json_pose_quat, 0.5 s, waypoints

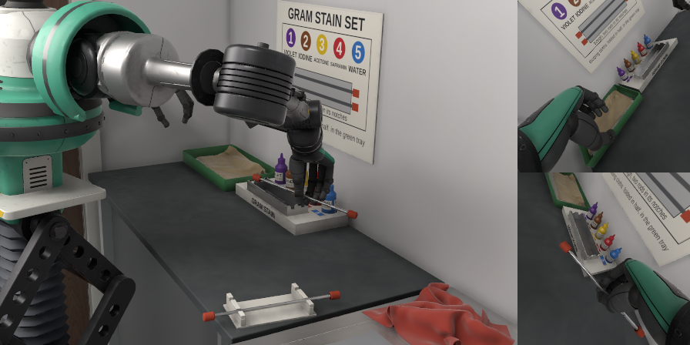R 411 -304 962, -4 4 -100, 92 40 -2, 0, tips 15 43 123, 21 53 125, 4 50 124, -13 49 121, -28 50 110. L 517 212 1016, 16 -18 -97, -67 70 -24, 34, tips 15 -23 124, 21 -72 125, 4 -72 125, -13 -72 122, -27 -74 109. Base. Camera -574 -1107 1422, 70 65 -31, 69 -73 1
{"right": {"position": [0.411, -0.304, 0.962], "rotation": [0.026, -0.550, -0.835, -0.007], "gripper": 0.000, "thumb": [0.015, 0.043, 0.123], "index": [0.021, 0.053, 0.125], "middle": [0.004, 0.050, 0.124], "ring": [-0.013, 0.049, 0.121], "little": [-0.028, 0.050, 0.110]}, "left": {"position": [0.517, 0.212, 1.016], "rotation": [0.043, -0.372, 0.920, -0.114], "gripper": 0.034, "thumb": [0.015, -0.023, 0.124], "index": [0.021, -0.072, 0.125], "middle": [0.004, -0.072, 0.125], "ring": [-0.013, -0.072, 0.122], "little": [-0.027, -0.074, 0.109]}, "base": [0.000, 0.000, 0.000]}

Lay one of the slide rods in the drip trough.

{"right": {"position": [0.535, -0.157, 0.956], "rotation": [0.045, -0.727, -0.683, -0.057], "thumb": [0.016, 0.050, 0.121], "index": [0.020, 0.049, 0.123], "middle": [0.004, 0.050, 0.123], "ring": [-0.012, 0.049, 0.121]}, "left": {"position": [0.517, 0.211, 1.016]}}
